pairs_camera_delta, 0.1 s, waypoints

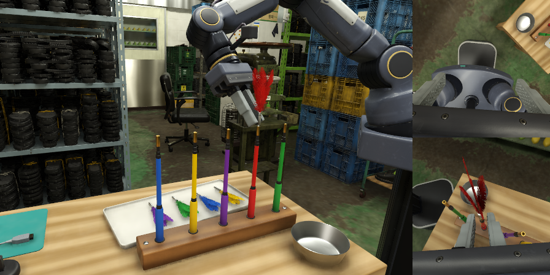R 98 -39 574, 46 88 -14, -62 20 -76, 18. L 532 -308 417, -3 96 29, -88 -16 44, 110. Camera 384, 3 -96 -29

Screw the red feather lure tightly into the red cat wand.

R: position x=+0 y=+2 z=-3 rotation rx=+0.7 ry=-12.5 rz=-3.7 | L: position x=+0 y=+0 z=+0
